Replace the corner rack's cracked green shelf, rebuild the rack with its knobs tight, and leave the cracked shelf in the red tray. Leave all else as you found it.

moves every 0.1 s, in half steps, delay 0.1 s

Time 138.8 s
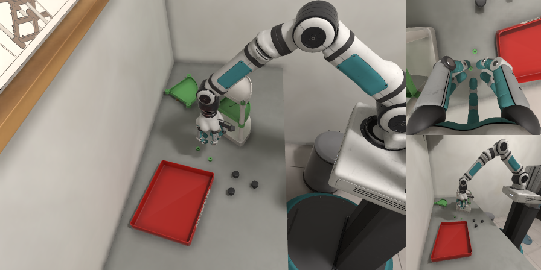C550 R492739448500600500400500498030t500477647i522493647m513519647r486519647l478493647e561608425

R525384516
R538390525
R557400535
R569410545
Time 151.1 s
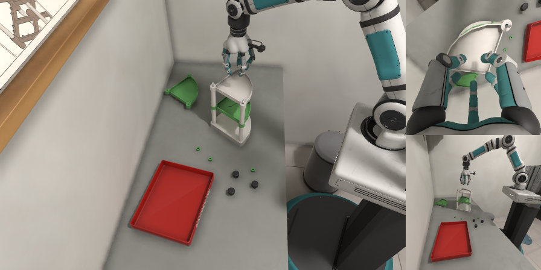C550 R520692498500600500400500497070t500456652i546485652m525535652r475535652l455485652e591589437

Rt500473494
Rl484495488
Ri506498495l495498495
Rt500500499i503499498
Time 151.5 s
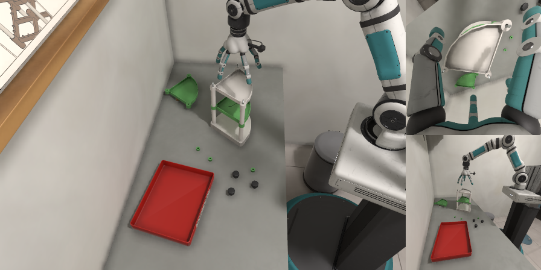C550 R520692498500600500400500497158t500411648i608465633m551570648r449571648l390464632e591589437

R502512499
R502534499l499500499
R502554499
R503564501
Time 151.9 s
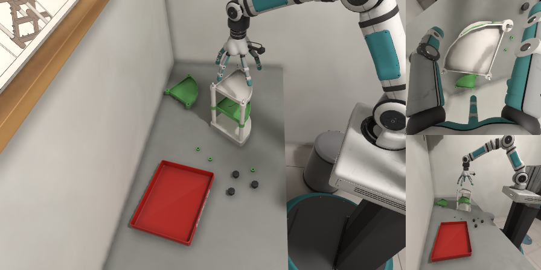C550 R520696497500600500400500497158t500410646i613463629m553572647r448572647l388463629e590590437

R503568501
R502564499
R502554499
R504540498
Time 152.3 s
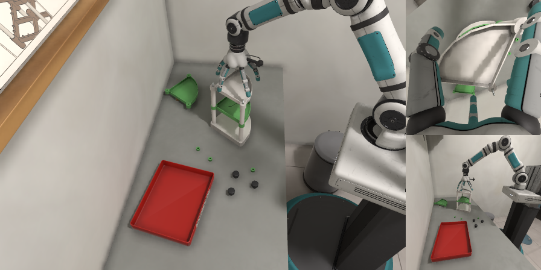C550 R520710498500600500400500497158t500410646i613464629m553572647r448572647l388463629e585594441

R504524500
hold
R502500499
hold
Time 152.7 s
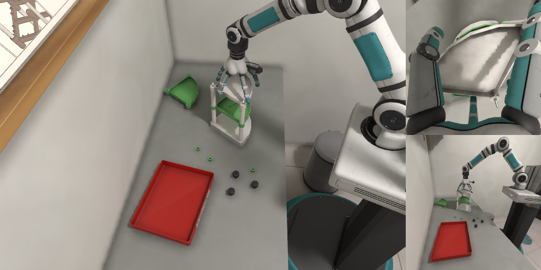C550 R520717498500600500400500497158t500410646i613464629m553572647r448572647l388463629e584596443

hold
Rt500504500m498498500r502498500
Rt500508500m496495500r504495500
Rt500510500m495493499r505493499
Rt500510500m494492499r506492499
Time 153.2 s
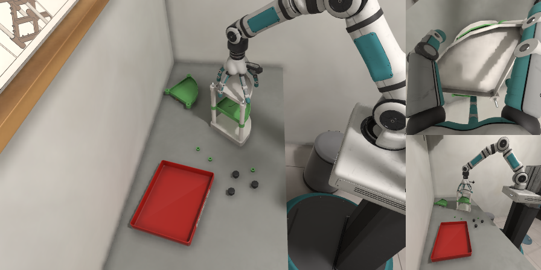C550 R520716497500600500400500497152t500417647i613464629m550568647r451568647l388463629e584596443

Rt500508500m494492499r506492499
Rt500506500m494491500r506491500
Rt500505500m497495500r503496500
Rt500500501m497496501r503496501l500500501
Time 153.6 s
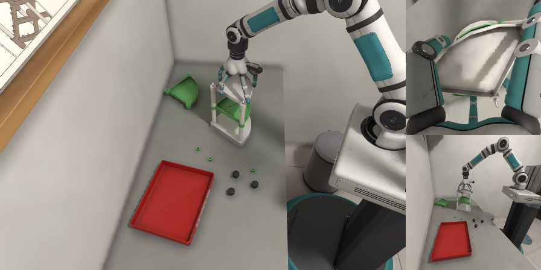C550 R520716497500600500400500497133t500424646i613464629m544559646r457560646l388463629e584596443

Rt500513503i497501502m490488502r509488502l504501503
Rt500526502i494502505m484479501r516479501l506502505
Rt500530500i494502505m482477500r518477500l508503507
Rt500532498i494502505m481475498r519475498l505502504
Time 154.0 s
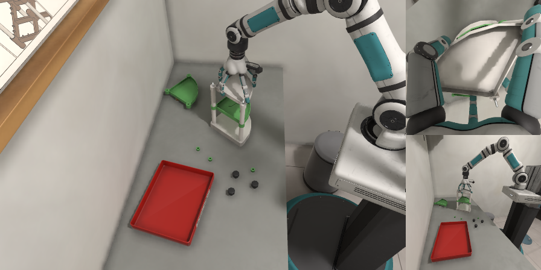C550 R520716497500600500400500497130t500425648i610465632m543558647r457558647l392465634e584596443

Rt500532498i494502505m480475498r519475498l505502504
Ri494502505l505502504
Rt500532498i494502505l505502504
R503494501
R503480501
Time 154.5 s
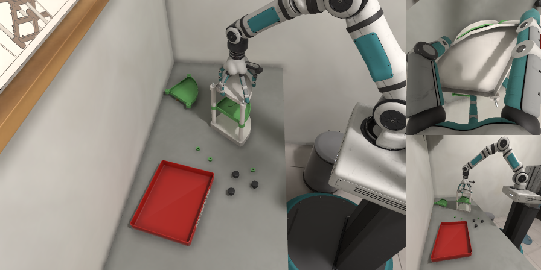C550 R520716497500600500400500497129t500426648i606466635m543558647r458558647l395466636e584596442

R503462501
R502448499
R502444499
R502450499
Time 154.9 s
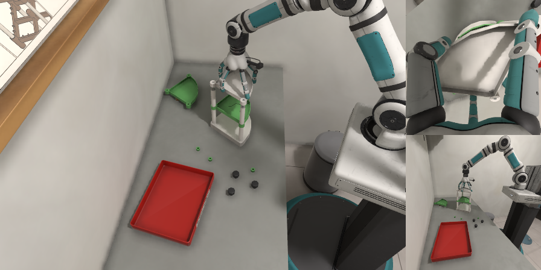C550 R520710497500600500400500497129t500426648i606466636m543558647r458558647l395466636e586593441

R502466499
R501484502
hold
hold
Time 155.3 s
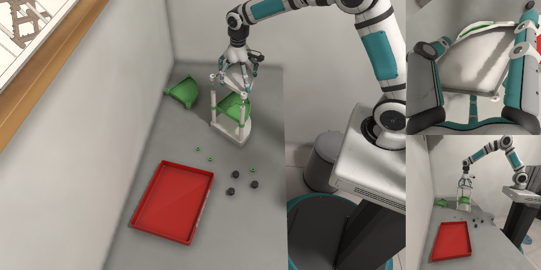C550 R520702497500600500400500497129t500426648i606466636m543558647r458558647l395466636e588591439

hold
R500488470
R498480440
R494482408
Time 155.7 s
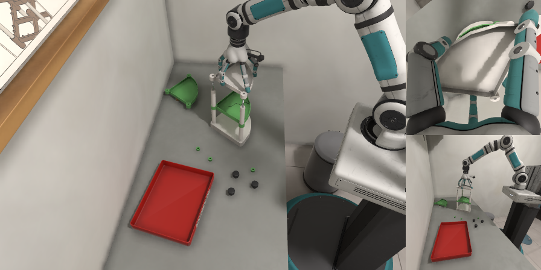C550 R520702496500600500400500497129t500426648i606466636m543558647r458558647l395466636e588591438

R493490384
R492496373
R492498373
R492498373
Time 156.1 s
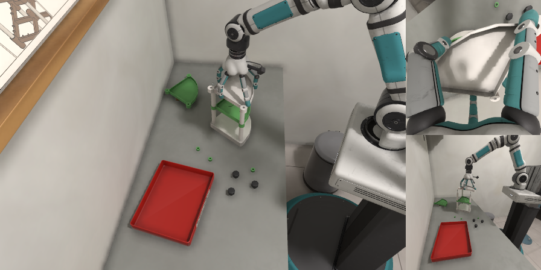C550 R517700472500600501400500497129t500426648i606466636m543558647r458558647l395466636e592584426

R493498375
R493500375
R491504376
R491516376
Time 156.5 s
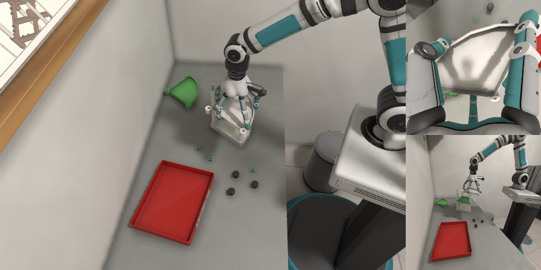C550 R515700448500600501400500497129t500426648i606466636m543558647r458558647l395466636e595581416

R493528379
R493542384
R493552388
R494558390
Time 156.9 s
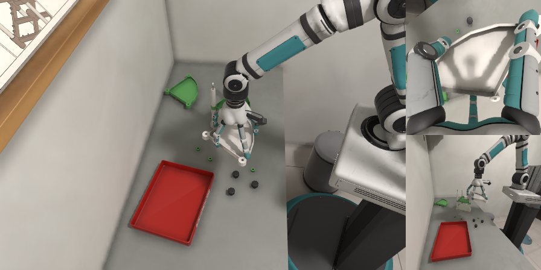C550 R512706418500600501400500498129t500426648i606466636m543558647r458558647l395466636e593581408

R495562392
R493564393
R492564391
R492564391
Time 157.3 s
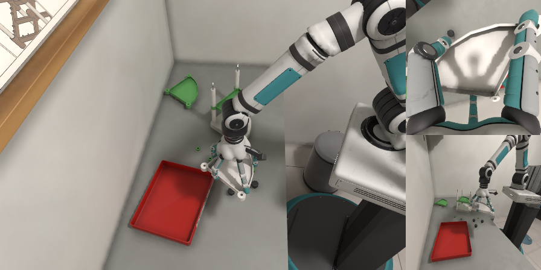C550 R511718397500600501400500497129t500426648i606466636m543558647r458558647l395466636e583586400

R493564393
R493564393
R493562393
R492562391
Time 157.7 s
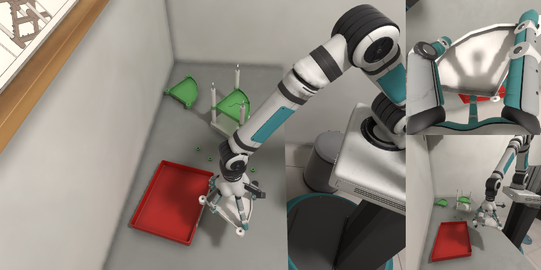C550 R508734371500600501400501497129t500426648i606466636m543558647r458558647l395466636e573595389

R492564391
R493564393
R491564394
R492566395
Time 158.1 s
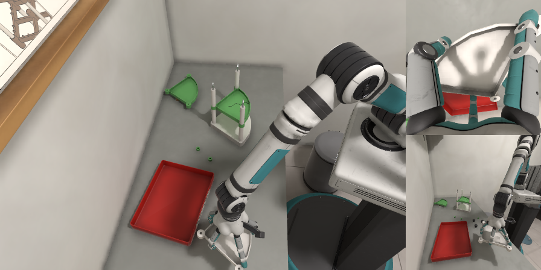C550 R506748347501600501400501498129t500426648i606466636m543558647r458558647l395466636e566607375

R493570402
R495574426
R497574452
R500564478
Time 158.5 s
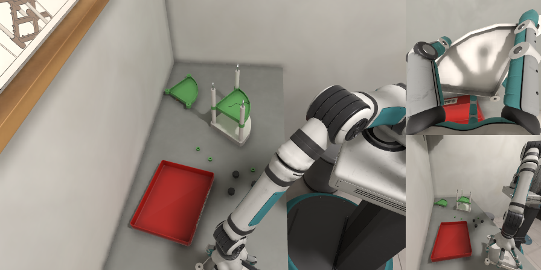C550 R504761328500600501400501497129t500426648i606466636m543558647r458558647l395466636e561623362

R501548493
R500534500
R501522502
R501510502
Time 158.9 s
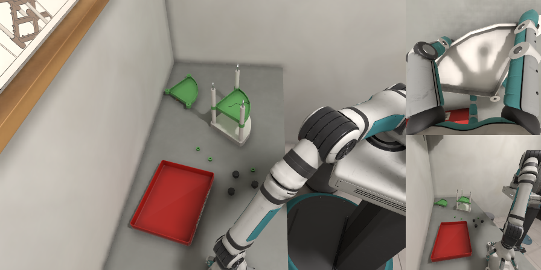C550 R504775323500600500400500497129t500426648i606466636m543558647r458558647l395466636e558633358

R501502502
hold
hold
R503498501
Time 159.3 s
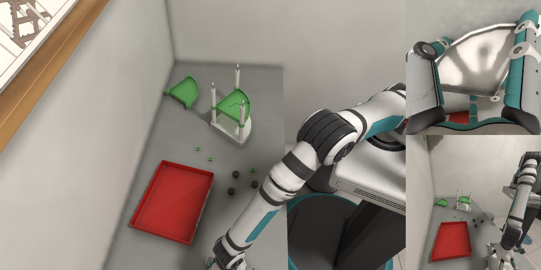C550 R504776323501600500400501497129t500426647i606466636m543558647r458558647l395465636e558634358

hold
hold
R501498502500500500500
R503498501
hold
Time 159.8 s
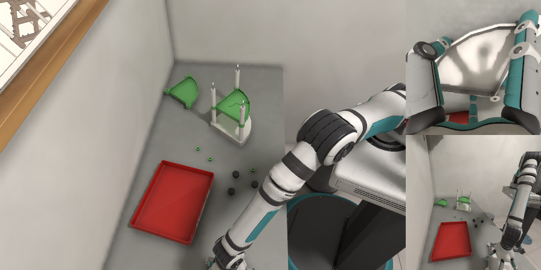C550 R504776323501600500400501497129t500426647i606466636m543558647r458558647l395465636e558634358

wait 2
R501500502t500522500i496501503m485481500r514482500l504502503
R501500502499500503500t500506501i499500501m496495501r504495501l501500501
R501500502t500499500i500501500m500501500r500501500l500500501
Ri500501500m500501500l500501500
